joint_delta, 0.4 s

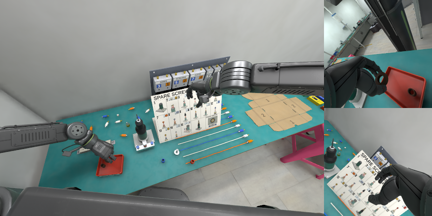R joints 114 49 -115 128 66 -52 59, 462 -99 331, 0 0 -100, 86 50 0, 40, tips 12 13 105, 20 66 105, 5 65 105, -8 34 56, -18 33 50. L joints 78 79 -123 117 112 -45 -96, 272 274 101, 0 0 -100, 34 94 0, 28, tips 12 -18 104, 21 -59 106, 5 -58 105, -8 -35 47, -18 -35 43. Torso joints 788. Base. Head 4 52. Camera 128 7 701, 61 5 -79, 8 -100 0

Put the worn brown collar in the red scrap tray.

R501500500501501499500499t500500500i500500500m500500500r500500500l500500500 L378392502364545544330484t502487497i499508498m500505498r500501501l500500500 B500500500 E500500
